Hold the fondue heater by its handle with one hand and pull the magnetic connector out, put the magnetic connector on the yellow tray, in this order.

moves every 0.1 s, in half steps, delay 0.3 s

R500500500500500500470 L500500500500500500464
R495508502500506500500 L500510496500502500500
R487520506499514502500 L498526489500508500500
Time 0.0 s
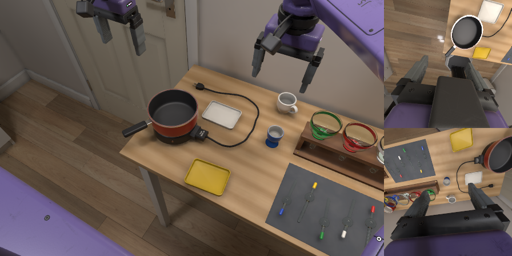C553 R544604358500600500413500549094e559552275 L455603390500600500587500451094e428524314

R475536510499524504500 L497546480500514500500
R465548515497534507500 L495564473500518500500
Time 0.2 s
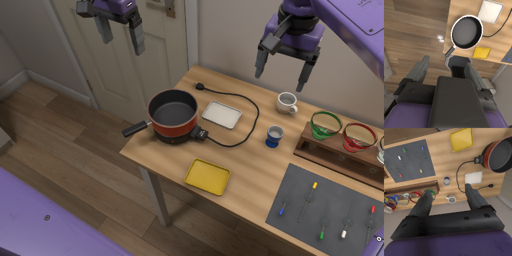C553 R544604358500600500413500549065e559552275 L456603390500600500587500451073e428524314

R457560518497542507500 L497576469500522500500
R452566520498548510500 L495586466500524500500
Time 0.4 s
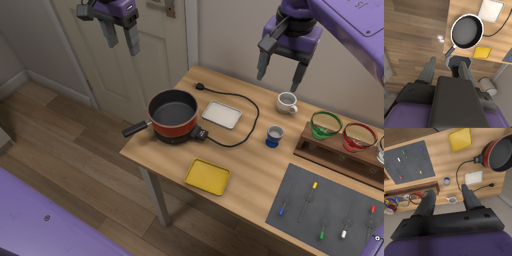C553 R543606359499600500415500553064e558552276 L455605389500600500586500449058e428524314

R451570522498550510500 L494590464500526500500
R451570522498550510500 L494594464500526500500
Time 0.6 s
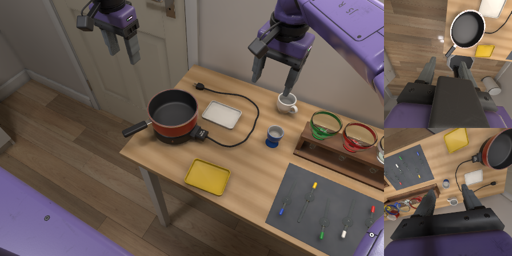C553 R541610360498600499420499561064e558554277 L455610387500600500583500445058e427524314

R452572520498550510500 L496594464500526500500
R450572520498550510500 L495596466500526500500
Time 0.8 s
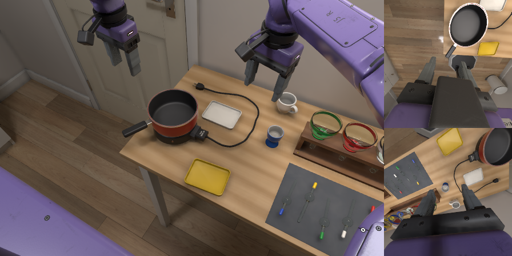C553 R537615362495600499429497571064e558556280 L455617384500600500579500439058e427524314

R452572520498552510500 L495596468500526500500
R451572522498552510500 L495596468500526500500
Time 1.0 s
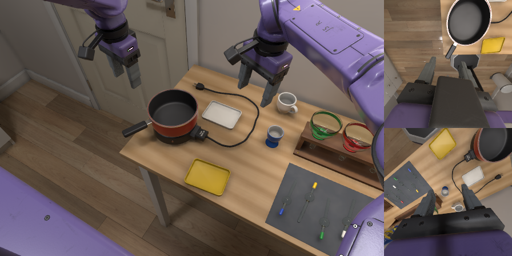C553 R533621363492600499440496580064e557560282 L454625381500600500575500434058e427525315

R451572522498550510500 L495594473500526500500
R454574521498550510500 L496592475500526500500
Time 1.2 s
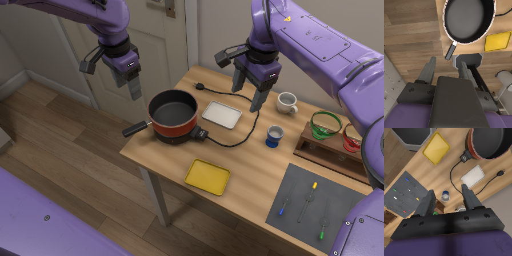C553 R529627365489599500452495588064e557563284 L454632379500600500570500428058e427526317

R454574521497550507500 L498580482500522500500
R456574522497550507500 L499566487500518500500
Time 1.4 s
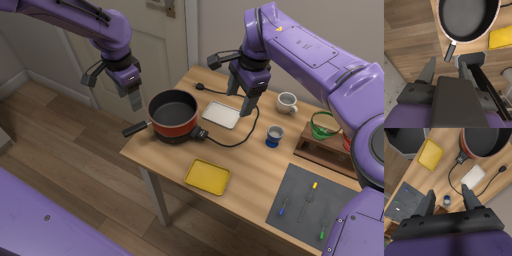C553 R525633367487599501466495594064e556566286 L454640376500600500564500423058e428527320

R456574520498552510500 L500544494500512500500
R456576520498552510500 L499524497
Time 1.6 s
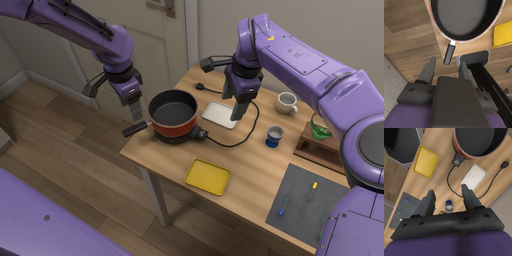C553 R521639369484599502479495598064e555570288 L453648374500600500559500419058e429529324

R459576519498552510500 L500510500
R461576520498550510500
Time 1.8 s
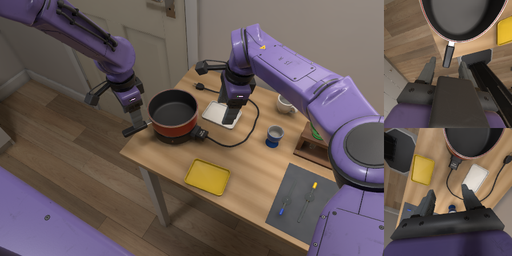C553 R518645370483598503493496600064e554574290 L453653373500600500555500416058e430531327

R463576518499550508500
R468576518499548508500
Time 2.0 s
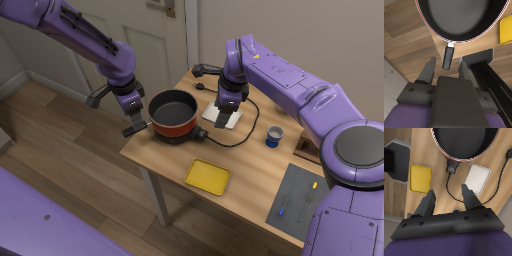C553 R514651372481598505508496600064e553578291 L453655373500600499553500415058e430533329

R474568514500542506500
R481556512500534506500
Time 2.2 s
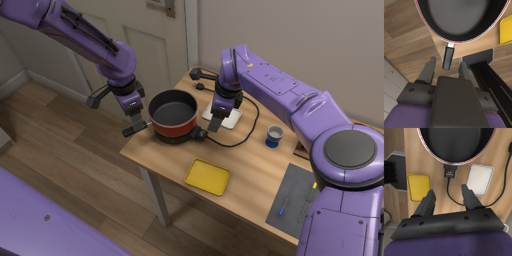C553 R511657374479597507522497598064e551582293 L453655373500600500553500415058e430533329

R487538506500524504500
hold
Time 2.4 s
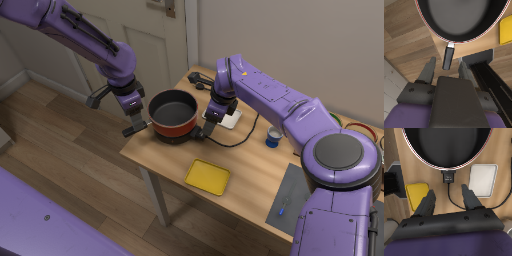C553 R509662375478597509532498595064e550586294 L453655373500600500553500415058e430533329

hold
hold
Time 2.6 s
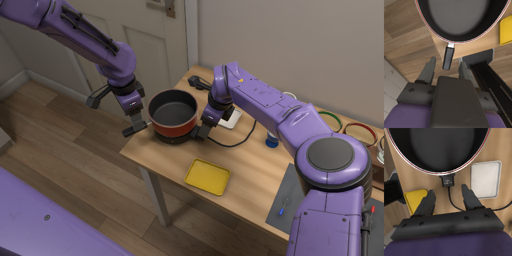C553 R507668376477597511544500590064e548589295 L453655373500600500553500415058e430533329

R500500500
hold
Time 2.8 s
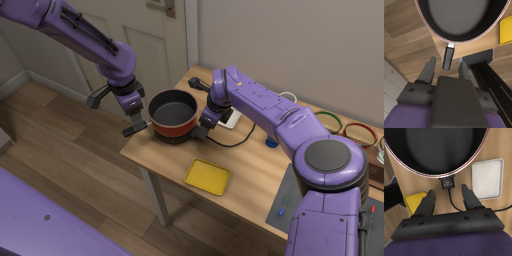C553 R506669376477597512547500588064e548590295 L453655373500600500553500415058e430533329

R499504502 L500504500
R497516503 L501524498
R492532505 L501546498501500498500
R489544507 L500562500
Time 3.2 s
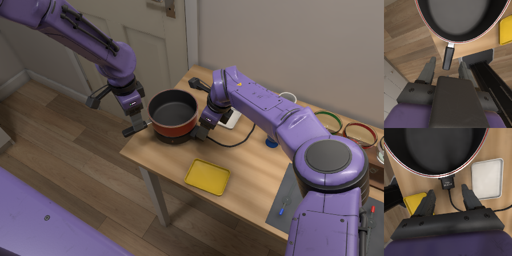C553 R506669376477597513547500588064e548590295 L453655373500600500553500415058e430533329

R488548508498498499500 L501562503
R489544507 L501550503
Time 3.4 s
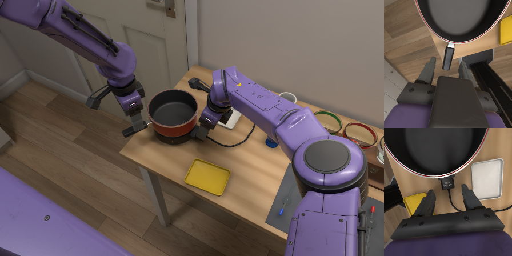C553 R506670376477597513547500588064e548591295 L453656373500600500553500415058e431533329

R492536505 L500534500502500501460
R493526502 L501518498502500501460
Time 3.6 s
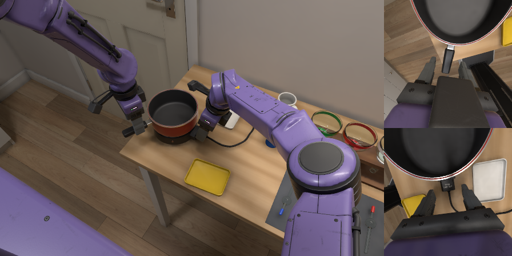C553 R505673377477597513547500588064e546593296 L453661373500600500553500415058e432536332

R497516501 L501508498502500501460
L500502500501500498475
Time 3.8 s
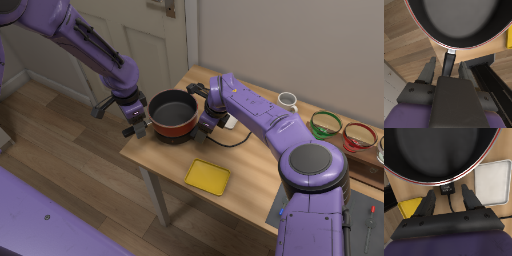C553 R504677378477597512547500588064e544596296 L453666373500600499553499415058e433539335

hold
hold
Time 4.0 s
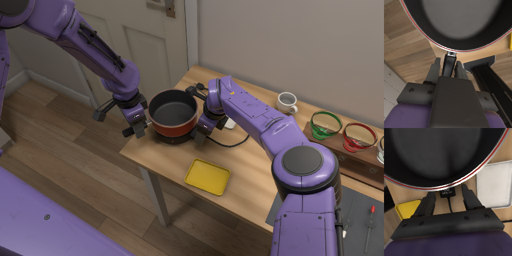C553 R504680378477597511546500589064e542598297 L453668373500600500553500415024e434540336

R500500500500500500460 L502500501500500500500
R500500500500500500460
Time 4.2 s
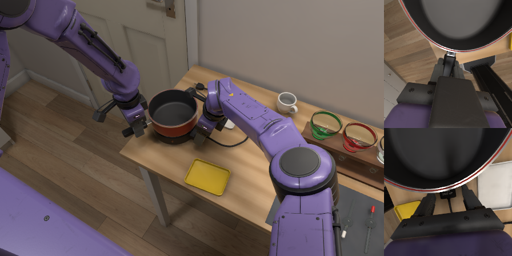C553 R503681378477597512546500589064e542599297 L453668373500600500553500415025e434540336

R500500500500500500460
R501500503500500500463 L500502500
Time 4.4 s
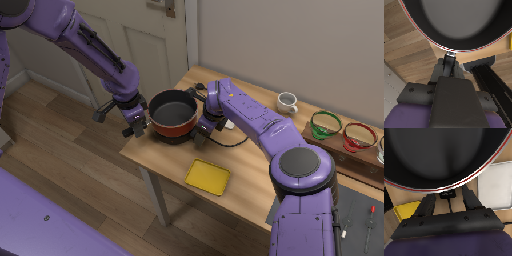C553 R503681378477597512546500589064e542599297 L453668373500600500553500415025e434540336

R502500501
R504500500
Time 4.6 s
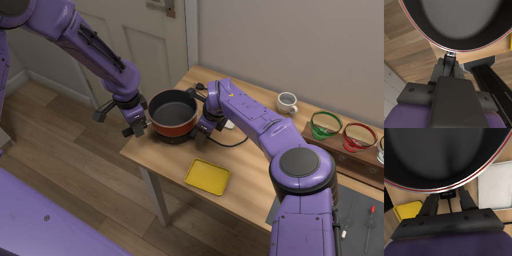C553 R503681378477597512546500589037e542599297 L453668373500600500553500415025e434540336

R507500498 L500500500
R510500495
